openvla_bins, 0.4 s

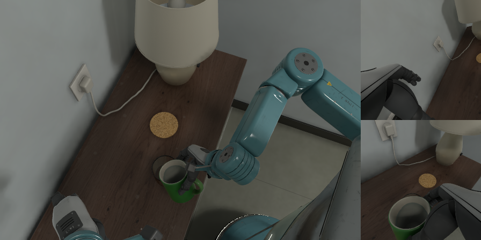R 1 147 803, -49 67 55, -7 -66 74, 69, tips 15 0 125, 21 85 126, 4 83 125. L -163 187 545, -2 42 91, 69 66 -30, 96, tips 15 12 123, 21 -106 124, 4 -106 125. Camera 957, 2 -42 -91

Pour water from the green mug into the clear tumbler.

130 128 131 126 130 127 144 128 128 128 128 128 128 128 128 128 128 128 128 128 128 128 255 128 128 128 128 128 128 128 128 128
